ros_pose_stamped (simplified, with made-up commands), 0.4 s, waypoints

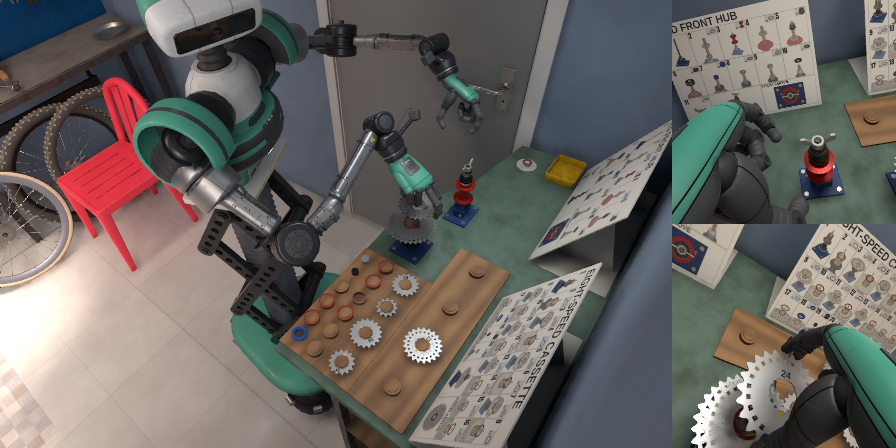R 465 -6 189, 5 3 -100, 84 -54 3, 96, tips 15 -8 124, 24 102 125, 6 104 125, -10 41 61, -22 40 56. L 525 213 251, -7 -42 -90, -98 19 -1, 40, tips 16 -9 117, 15 -85 118, 6 -43 75, -9 -40 66, -21 -39 60. Base. Camera 567 -792 995, -26 62 -74, 95 28 -10
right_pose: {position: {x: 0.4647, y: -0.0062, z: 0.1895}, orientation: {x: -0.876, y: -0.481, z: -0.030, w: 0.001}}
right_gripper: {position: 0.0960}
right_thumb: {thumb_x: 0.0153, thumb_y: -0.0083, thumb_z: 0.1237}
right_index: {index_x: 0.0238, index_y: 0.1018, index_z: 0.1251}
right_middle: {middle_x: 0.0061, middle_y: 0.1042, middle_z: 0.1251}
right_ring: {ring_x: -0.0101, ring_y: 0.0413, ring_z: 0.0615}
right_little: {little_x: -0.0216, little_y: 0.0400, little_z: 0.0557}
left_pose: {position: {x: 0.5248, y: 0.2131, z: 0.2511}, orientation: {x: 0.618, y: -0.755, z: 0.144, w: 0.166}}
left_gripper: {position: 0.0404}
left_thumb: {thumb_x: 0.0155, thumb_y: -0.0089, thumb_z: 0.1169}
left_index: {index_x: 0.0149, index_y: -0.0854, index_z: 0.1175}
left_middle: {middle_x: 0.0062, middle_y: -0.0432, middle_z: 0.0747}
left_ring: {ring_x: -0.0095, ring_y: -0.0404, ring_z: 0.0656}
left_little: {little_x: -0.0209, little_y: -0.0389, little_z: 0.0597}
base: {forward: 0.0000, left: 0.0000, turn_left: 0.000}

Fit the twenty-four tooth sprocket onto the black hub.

right_pose: {position: {x: 0.4450, y: -0.0010, z: 0.1512}, orientation: {x: -0.883, y: -0.469, z: -0.006, w: -0.003}}
right_gripper: {position: 0.0813}
right_thumb: {thumb_x: 0.0153, thumb_y: -0.0038, thumb_z: 0.1248}
right_index: {index_x: 0.0239, index_y: 0.0984, index_z: 0.1258}
right_middle: {middle_x: 0.0061, middle_y: 0.1033, middle_z: 0.1252}
right_ring: {ring_x: -0.0101, ring_y: 0.0408, ring_z: 0.0625}
right_little: {little_x: -0.0212, little_y: 0.0400, little_z: 0.0558}
left_pose: {position: {x: 0.5253, y: 0.2126, z: 0.2512}, orientation: {x: 0.619, y: -0.754, z: 0.144, w: 0.166}}
left_gripper: {position: 0.0401}
left_thumb: {thumb_x: 0.0156, thumb_y: -0.0089, thumb_z: 0.1169}
left_index: {index_x: 0.0147, index_y: -0.0848, index_z: 0.1173}
left_middle: {middle_x: 0.0062, middle_y: -0.0438, middle_z: 0.0753}
left_ring: {ring_x: -0.0095, ring_y: -0.0404, ring_z: 0.0646}
left_little: {little_x: -0.0207, little_y: -0.0388, little_z: 0.0597}
